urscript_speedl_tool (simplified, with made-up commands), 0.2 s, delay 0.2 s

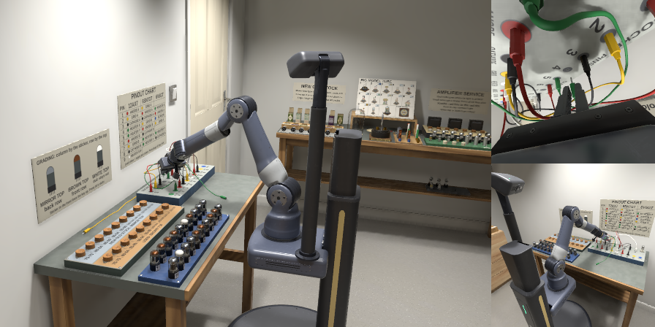R -349 669 2010, -45 65 61, -81 1 -59, 10. Base. Camera 767, 1 29 96, 100 -3 0

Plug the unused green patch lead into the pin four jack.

speedl(in_tool([0.000, 0.000, 0.000, 0.00, 0.00, 0.00]), a=5)
rq_move(255)
set_base([0.000, 0.000, 0.00])
